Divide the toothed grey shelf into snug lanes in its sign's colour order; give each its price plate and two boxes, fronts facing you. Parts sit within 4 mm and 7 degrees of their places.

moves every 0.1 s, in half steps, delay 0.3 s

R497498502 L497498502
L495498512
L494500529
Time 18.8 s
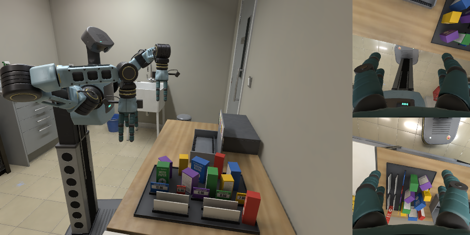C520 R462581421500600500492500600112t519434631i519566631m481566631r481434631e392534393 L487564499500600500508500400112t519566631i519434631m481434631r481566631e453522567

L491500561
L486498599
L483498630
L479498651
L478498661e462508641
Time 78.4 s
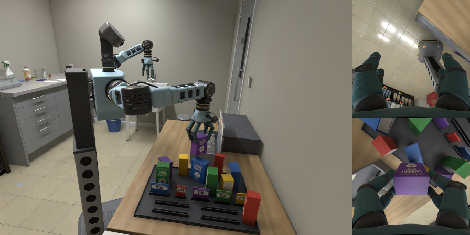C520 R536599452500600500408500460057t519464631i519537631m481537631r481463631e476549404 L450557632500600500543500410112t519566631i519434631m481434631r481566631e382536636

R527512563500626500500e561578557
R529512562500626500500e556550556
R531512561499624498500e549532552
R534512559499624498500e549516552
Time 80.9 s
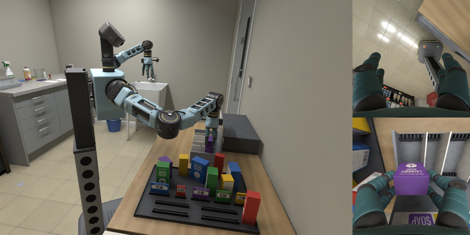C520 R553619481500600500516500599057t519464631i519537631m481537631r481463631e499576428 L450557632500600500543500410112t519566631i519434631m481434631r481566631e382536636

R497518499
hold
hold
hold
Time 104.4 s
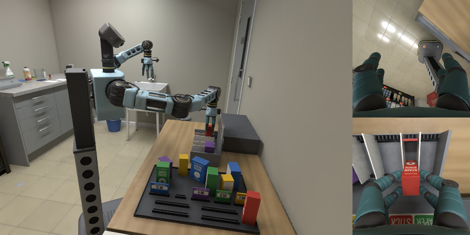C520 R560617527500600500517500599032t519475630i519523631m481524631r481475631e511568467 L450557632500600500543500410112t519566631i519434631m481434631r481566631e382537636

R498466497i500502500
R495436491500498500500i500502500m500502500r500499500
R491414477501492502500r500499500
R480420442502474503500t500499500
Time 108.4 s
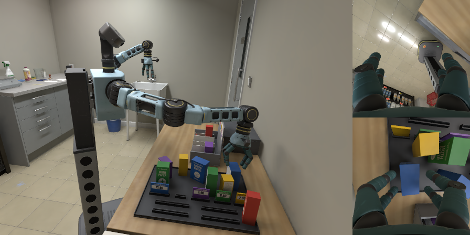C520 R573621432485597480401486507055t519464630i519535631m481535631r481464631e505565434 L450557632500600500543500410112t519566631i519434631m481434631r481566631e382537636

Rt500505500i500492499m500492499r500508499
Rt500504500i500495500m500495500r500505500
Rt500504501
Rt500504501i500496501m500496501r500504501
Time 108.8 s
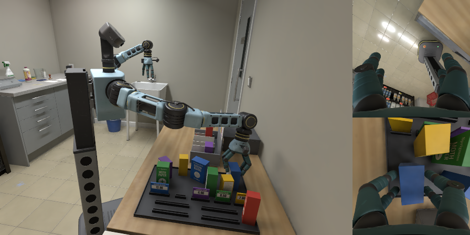C520 R573627432485597480401486507049t519467630i519532631m481532631r481467631e505567435 L450557632500600500543500410112t519566631i519434631m481434631r481566631e382537636

Rt500504501r500504501
Rt500501500i500498500m500499500r500501500
Rt500504499i500493499m500494499r500506499
Rt500507498i500488497m500488497r500511497
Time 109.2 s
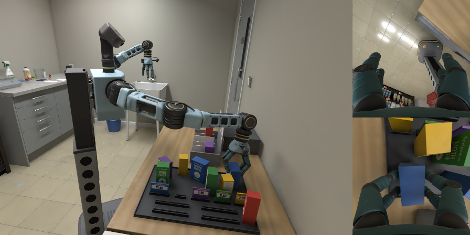C520 R573627432485597480401486507040t519472632i519528632m481528631r481472631e505567435 L450557632500600500543500410112t519566631i519434631m481434631r481566631e382537636

R497496499t500508497i500486496m500486496r500513496
R498482501
R497462502t500507498r500512497
R495428503500496500500i500488497m500488497
R488400507500490500500
R472386523500470500500
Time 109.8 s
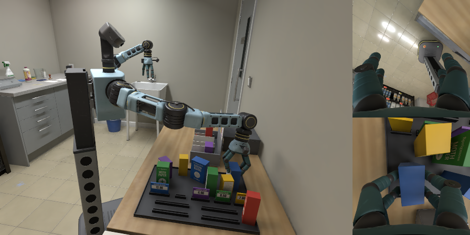C520 R573625432485597480401486507037t519472630i519526631m481526631r481472631e505567434 L450557632500600500543500410112t519566631i519434631m481434631r481566631e382537636

R454390543500446500500
R430414566500418500500
R411442582500396500500e449480428
R399464593499382503500e444482431
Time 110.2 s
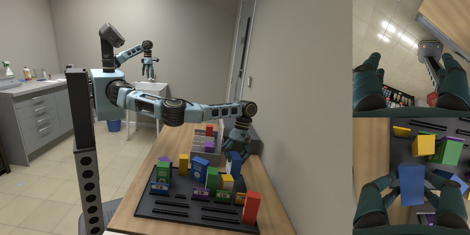C520 R570610435488597478401487494037t519472630i519526631m481526631r481472631e502562428 L450557632500600500543500410112t519566631i519434631m481434631r481566631e382537636

R395476598499376503500
R404480602500374504500
R418482606502374503500
R438482608502374503500
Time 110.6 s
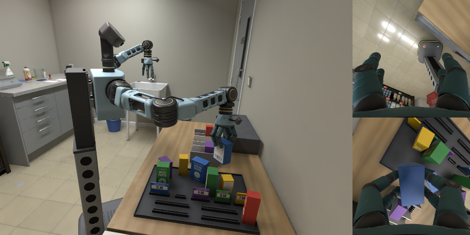C520 R557602448503597474421487440037t519472630i519526631m481526631r481472631e494559417 L450557632500600500543500410112t519566631i519434631m481434631r481566631e382536636

R456482611502372503500
R477480615501372502500
R495480619501372502500
R516480623501374502500
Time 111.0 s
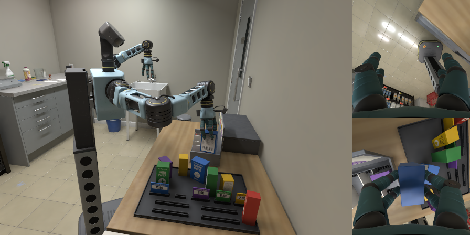C520 R546599465518597482477486404037t519472630i519526631m481526631r481472631e491558414 L450557632500600500543500410112t519566631i519434631m481434631r481566631e382536636

R530480626501374502500
R541478629503374501500e555500570
R545478629502374499500
R544480620503380498500
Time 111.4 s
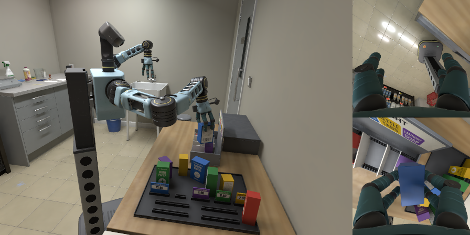C520 R547596484524597496544486411037t519472630i519526631m481526631r481472631e497559421 L450557632500600500543500410112t519566631i519434631m481434631r481566631e382536636

R540482609503392498500
R532486586503416498500
R522490561502440499500
R511492535502466499500
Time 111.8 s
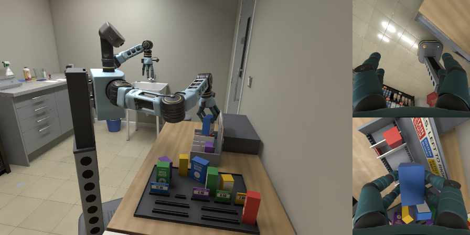C520 R554593503520597512589487456037t519472630i519526631m481526631r481472631e505559433 L450557632500600500543500410112t519566631i519434631m481434631r481566631e382537636

R505494516
hold
hold
hold
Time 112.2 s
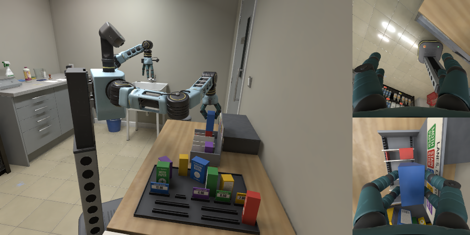C520 R557592511516597517597487481037t519472630i519526631m481526631r481472631e508559440 L450557632500600500543500410112t519566631i519434631m481434631r481566631e382537636

hold
R500508500
R502518499499500498500
R501544497
R501566497
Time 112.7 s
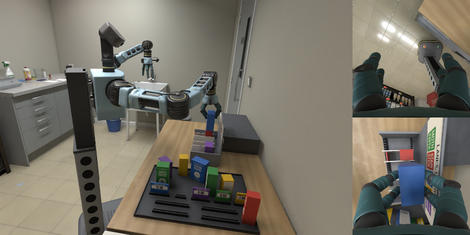C520 R557592512517597518597487481037t519472630i519526631m481526631r481472631e508559440 L450557632500600500543500410112t519566631i519434631m481434631r481566631e382537636

R498576497
R498570497
R498552497
R497534499
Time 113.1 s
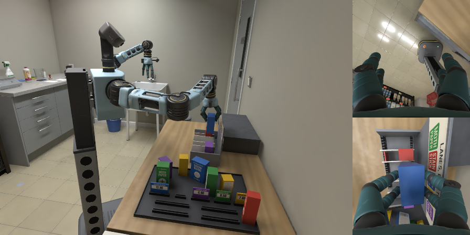C520 R558599512517597517597486481037t519472630i519526631m481526631r481472631e507562439 L450557632500600500543500410112t519566631i519434631m481434631r481566631e382537636

R497524499
R497524499
R496528498
R496534498
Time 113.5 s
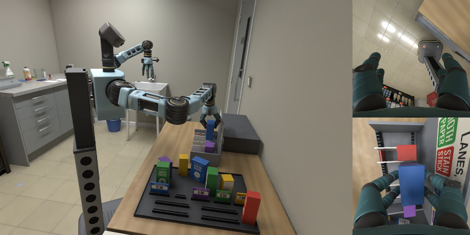C520 R558608512517597517597486481037t519472630i519526631m481526631r481472631e507564438 L450557632500600500543500410112t519566631i519434631m481434631r481566631e382537636

R497544499
R497554499
R497552499
R499546498
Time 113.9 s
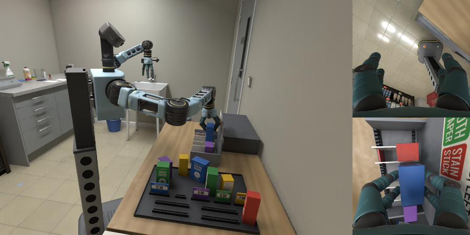C520 R558613512517597517597486481037t519472630i519526631m481526631r481472631e506566438 L450557632500600500543500410112t519566631i519434631m481434631r481566631e382537636

R499536498
R497528499
R497518499
hold
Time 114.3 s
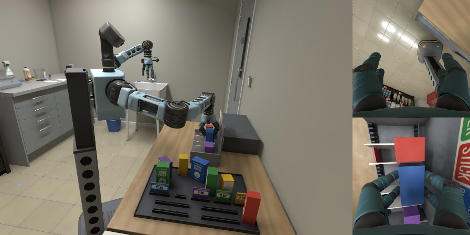C520 R558621512517597517597486481037t519472630i519526631m481526631r481472631e506569438 L450557632500600500543500410112t519566631i519434631m481434631r481566631e382537636

hold
hold
hold
R499498498
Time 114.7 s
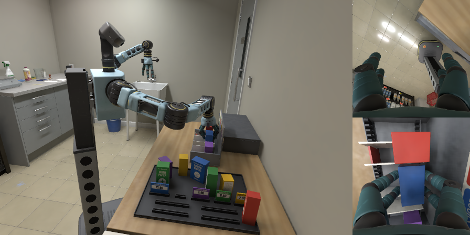C520 R558624512517597518597486481037t519472630i519526631m481526631r481473631e506570438 L450557632500600500543500410112t519566631i519434631m481434631r481566631e382537636

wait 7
Rt500506500
Rt500503500i500494499m500494499r500506499
Rt500500499i500501500m500501500r500499500
Rt500498499i500503500m500503500r500498500
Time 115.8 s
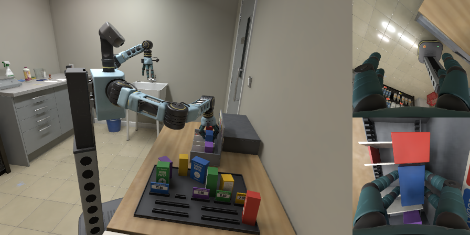C520 R558624512517597517597486481038t519472630i519526631m481526631r481472631e506570438 L450557632500600500543500410112t519566631i519434631m481434631r481566631e382537636

Rt500497500i500504500m500504500r500497500
Ri500502500
Ri500503500m500502500r500498500
Rm500502500
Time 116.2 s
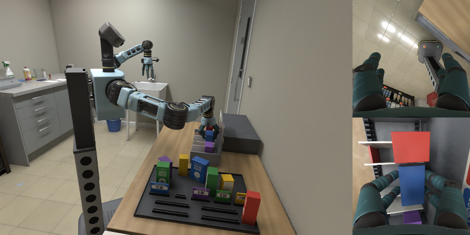C520 R558624512517597517597486481043t519470630i519529631m481530631r481470631e506570438 L450557632500600500543500410112t519566631i519434631m481434631r481566631e382537636

Rt500499500
R499492498r500499500
R499478498i500501500
R495450496
R492420491498502501500
R472412468498512501500
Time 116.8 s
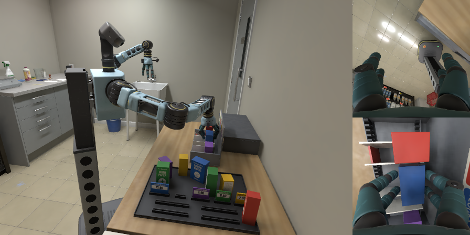C520 R558623512517597517597486481047t519468631i519532631m481531631r481469631e506569438 L450557632500600500543500410112t519566631i519434631m481434631r481566631e382537636

R447426436497526502500t500499500i500501500m500502500r500498500
R420452403495540503500t500496500i500504500m500504500r500496500
R404472383493550504500
R400486368491556505500
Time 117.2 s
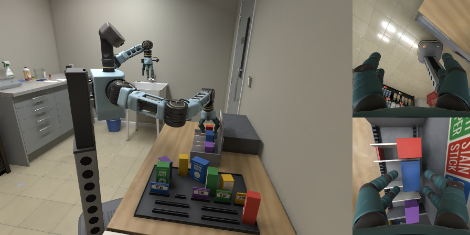C520 R555611508518597516596486476048t519468631i519532631m481532631r481468631e505565434 L450557632500600500543500410112t519566631i519434631m481434631r481566631e382537636

R404494359491560505500
R423496353491564508500
R446496344491566508500
R477496337492568510500
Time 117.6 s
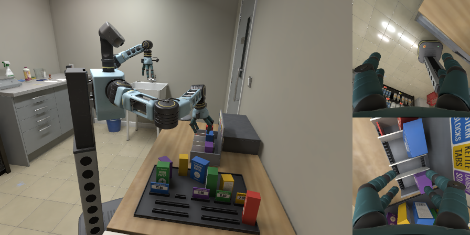C520 R541608488520598507586486451055t519464631i519535631m481535631r481465631e493561417 L450557632500600500543500410112t519566631i519434631m481434631r481566631e382537636

R507496334492566510500
R537494337493566508500
R559494343493562508500
R574494348493560508500
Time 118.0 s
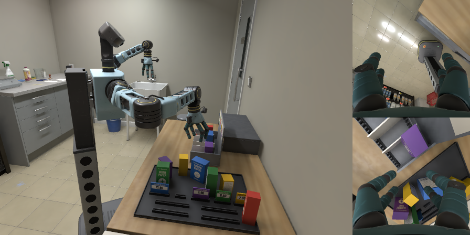C520 R535607464517599497564486424055t519464631i519536631m481535631r481465631e479556405 L450557632500600500543500410112t519566631i519434631m481434631r481566631e382536636

R582496350495558507500
R584498351495558507500
R584504354495556507500
R574522369497550506500
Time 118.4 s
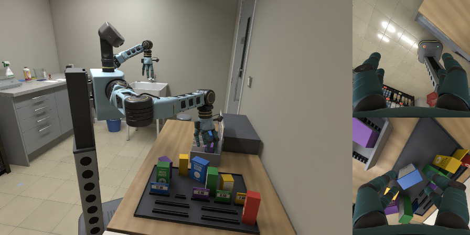C520 R546606439509599490537487408055t519464631i519536631m481535631r481465631e476555404 L450557632500600500543500410112t519566631i519434631m481434631r481566631e382536636

R560550396496540505500
R538564429497528502500
R519564461
R506548483
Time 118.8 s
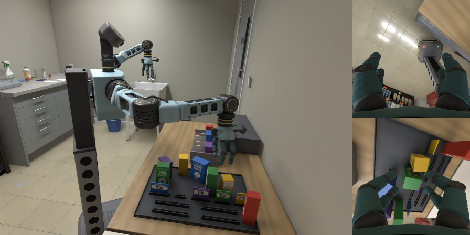C520 R558609419501599488510487401055t519464631i519536631m481535631r481465631e483558408 L450557632500600500543500410112t519566631i519434631m481434631r481566631e382537636

hold
hold
hold
hold
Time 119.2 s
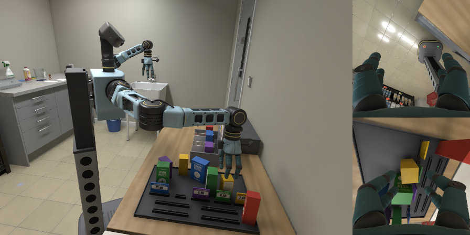C520 R561617414500599486504486401055t519464631i519536631m481535631r481465631e485560410 L450557632500600500543500410112t519566631i519434631m481434631r481566631e382537636

R497500499
R497508499
R498518501
R498534501
R498546501
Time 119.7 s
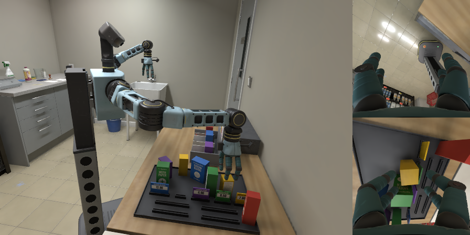C520 R561618414500599486504486401055t519464631i519536631m481535631r481465631e485560409 L450557632500600500543500410112t519566631i519434631m481434631r481566631e382536636

R497548499
R498542501t500506500i500494500m500494500r500506500
R498526501t500501500i500498500m500498500r500502500
Rt500505500i500492500m500492500r500508500
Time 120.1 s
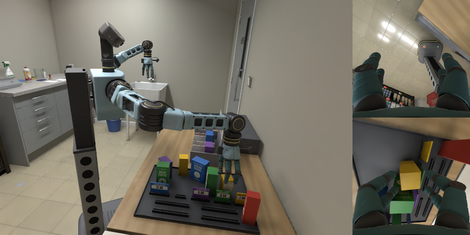C520 R561624414500599486504486401055t519464631i519536631m481535631r481465631e486561410 L450557632500600500543500410112t519566631i519434631m481434631r481566631e382536636

Rt500505500i500495500m500495500r500505500
Rt500505500i500495500
Rt500505500i500495500m500495500r500505500
Rt500500501i500499500m500499500r500501500
